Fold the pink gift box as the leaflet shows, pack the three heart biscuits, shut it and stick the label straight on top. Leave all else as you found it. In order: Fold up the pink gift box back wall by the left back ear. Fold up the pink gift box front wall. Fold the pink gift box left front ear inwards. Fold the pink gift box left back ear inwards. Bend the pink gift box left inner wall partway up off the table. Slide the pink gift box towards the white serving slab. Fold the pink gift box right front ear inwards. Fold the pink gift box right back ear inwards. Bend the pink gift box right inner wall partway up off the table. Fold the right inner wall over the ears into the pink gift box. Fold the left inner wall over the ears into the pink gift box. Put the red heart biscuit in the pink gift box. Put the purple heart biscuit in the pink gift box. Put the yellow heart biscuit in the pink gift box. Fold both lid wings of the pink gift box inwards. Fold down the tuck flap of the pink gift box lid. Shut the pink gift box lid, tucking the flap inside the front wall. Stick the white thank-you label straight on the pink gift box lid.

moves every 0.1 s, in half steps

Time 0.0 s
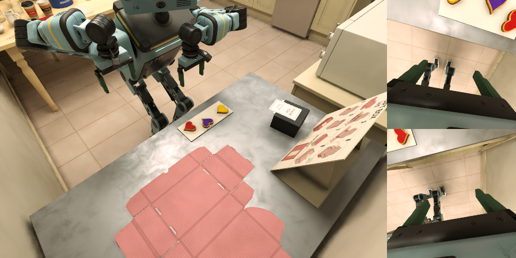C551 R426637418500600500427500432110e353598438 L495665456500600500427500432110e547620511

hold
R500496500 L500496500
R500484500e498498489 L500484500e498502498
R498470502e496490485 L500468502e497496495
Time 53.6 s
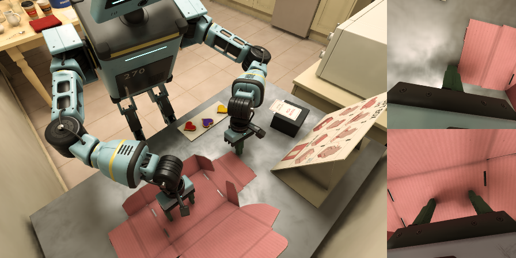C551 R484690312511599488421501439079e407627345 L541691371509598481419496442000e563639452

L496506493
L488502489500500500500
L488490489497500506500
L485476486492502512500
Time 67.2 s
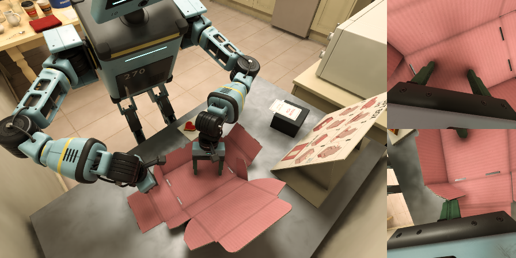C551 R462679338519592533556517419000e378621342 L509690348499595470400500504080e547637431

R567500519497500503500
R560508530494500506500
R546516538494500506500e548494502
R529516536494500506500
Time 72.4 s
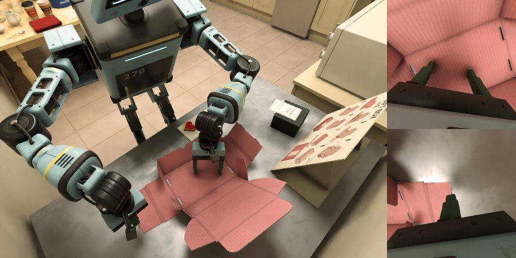C551 R448681299504600499421503438000e382619341 L509690348499595470400500504080e547637431

R468546481511530505500
R491544492504512501500
R500542497
R501538499
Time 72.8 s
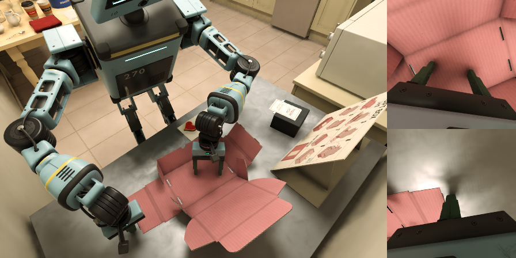C551 R445690298503600502416504447000e383624342 L509690348499595470400500504080e547637431

R501524499e501502501
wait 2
L500522500503500500500
hold
R501510499
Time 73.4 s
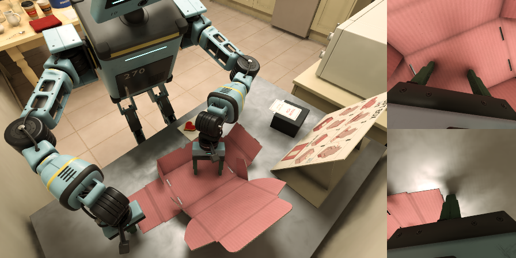C551 R445691298503600502416504447000e383623342 L509690348499595470400500504080e547637431

R506506503 L500524500
R510502507 L500526500
R516502512
R517500511
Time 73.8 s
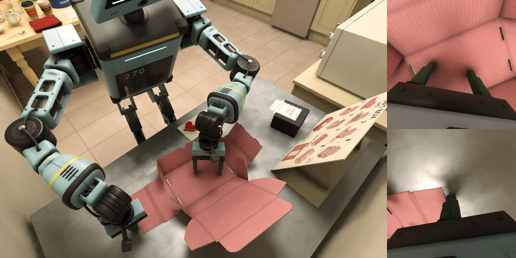C551 R446691299503600502416504446000e383623342 L509690348499595470400500504080e547637431

R516488507504500496500
R517476508508498488500
R524462512514498480500
R532454519516498474500
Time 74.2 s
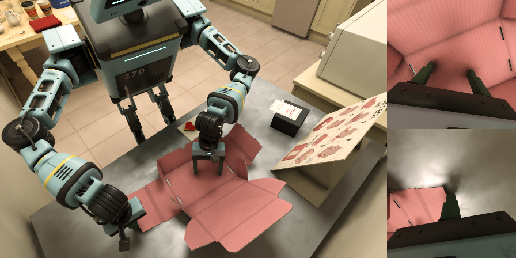C551 R447686300510599506416511447000e381623342 L509690348499596470400500504080e547637431

R540454524515498476500
R540464524514498483500
R510492504503498500500
R474524481491498516500
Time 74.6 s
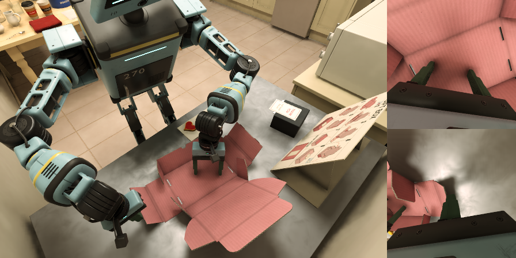C551 R451678302519597512418522448000e380621342 L509690348499595470400500504080e547637431

R464544474485498522500e503498500
R471550478485498522500
R485546486491500516500
R498542496496500507500
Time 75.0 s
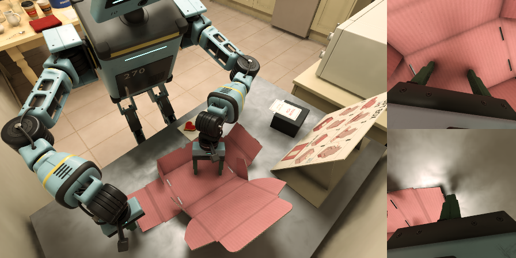C551 R445687299504600503416505446000e382622342 L509690348499595470400500504080e547637431

R510524504501500499500
R519506509505500491500
R519488509517500483500
R517474511529500472500
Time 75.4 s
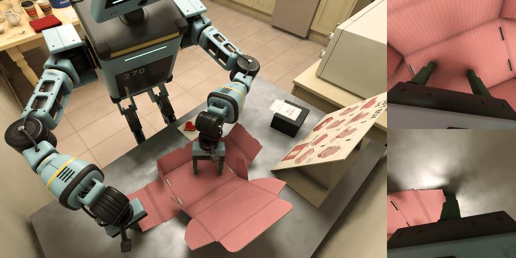C551 R448689300510599508416513447000e382624342 L509690348499595470400500504080e547637431

R524466515539498465500
R533464520543498466500
R540468524539498473500
R546472527531498485500
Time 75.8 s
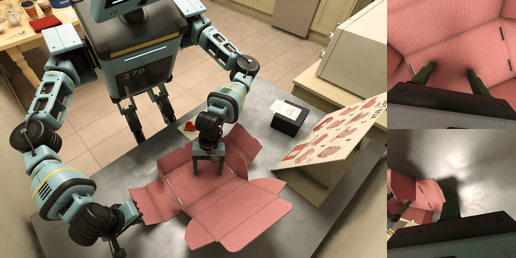C551 R453681304532588535424546455000e386627342 L509690348499595470400500504080e547637431

R545470526516498498500
R543464524500498506500e518474498
R550452528492498512500
R560446535488498519500
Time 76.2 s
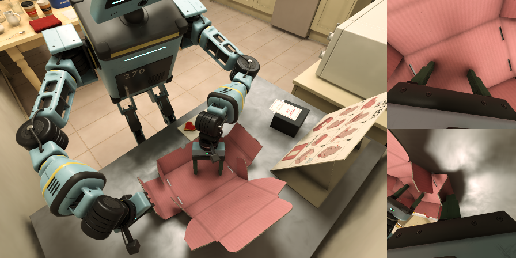C551 R463672310529588538423545455000e392623342 L509690348499595470400500504080e547637431

R572452543484498523500
R579468547484498526500
R578488546486496523500
R563502538489498517500e568480518
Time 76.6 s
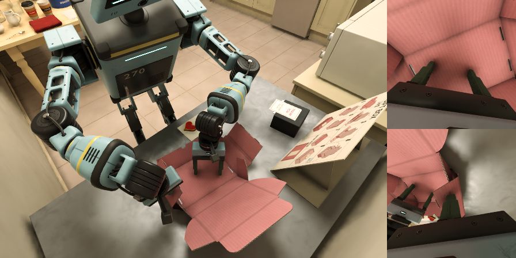C551 R479664320512595529417526450000e407616344 L509690348499595470400500504080e547637431

R513502507497500503500
R458498471507500490500
R424506450511502486500
R416516443511502486500
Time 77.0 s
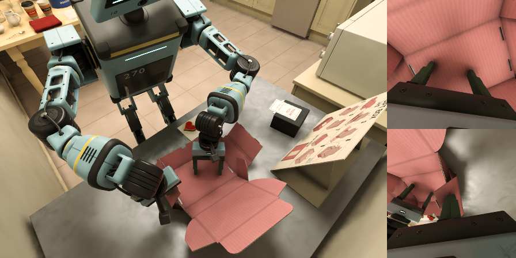C551 R473664317516594530418530451000e402616343 L509690348499595470400500504080e547637431

R418526444510500487500
R419534446507500493500e449514496
R425534448504500496500
R437530454
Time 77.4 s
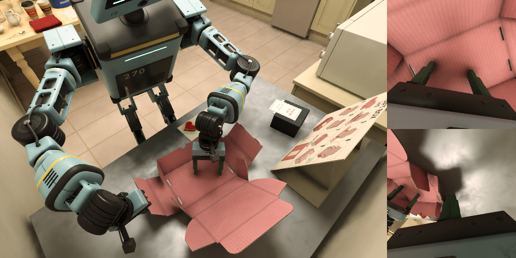C551 R456670305522591534420537453000e390620341 L509690348499595470400500504080e547637431

R462520473
R488508489
hold
hold
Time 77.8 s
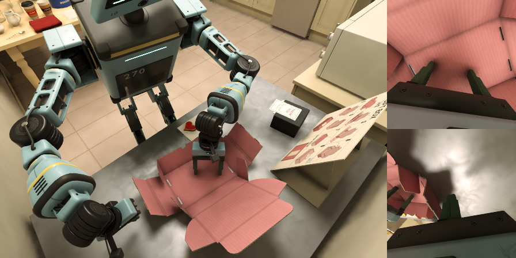C551 R450672302523591535420538453000e389621341 L509690348499595470400500504080e547637431

hold
hold
R503504494
hold
hold
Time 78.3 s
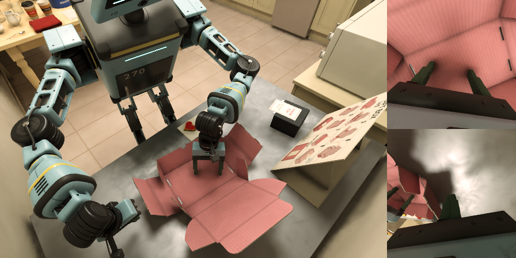C551 R451673302522591534420538453000e390621341 L509690348499595470400500504080e547637431

hold
R503504497489502497500 L500492500503500500530
R504506496474504495500 L500456500
R503504497470506494500 L499414499e508454494
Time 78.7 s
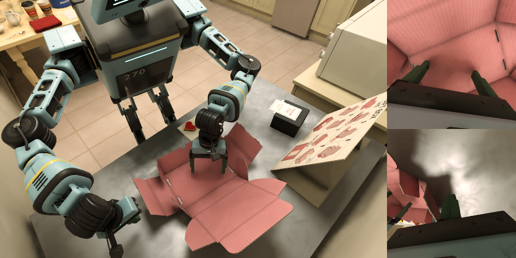C551 R451674301525594522420533450000e384621341 L509684348499596471400500504109e547635430

R503502500471506492500 L500394503500502500500e510440493
R504502501471504492500 L513400507503516500500
R504502498471504492500 L529420511507532501500
R504502498471504492500 L544450517510548501500
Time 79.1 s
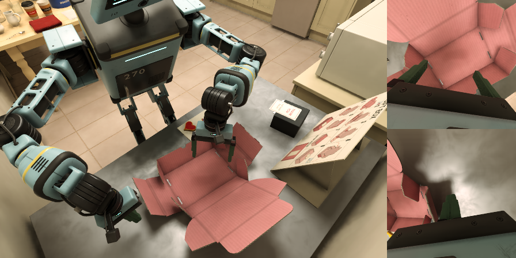C551 R452673301530595500420526446000e373620342 L513664350494597475402499521110e550624430

R504502498473504494500 L553476523513560501500
R503502500484502496500 L559492525514564502500
L560496527513566501500
L560498524513566501500
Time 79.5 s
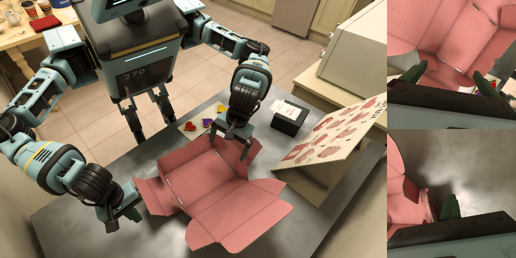C551 R453674301532594490419522445000e368620343 L526662356484598490424494564110e554622434

R500500500 L556502523513562501500
L539520517508544500500
L521534509506524500500e499506501
L510528504503510500500
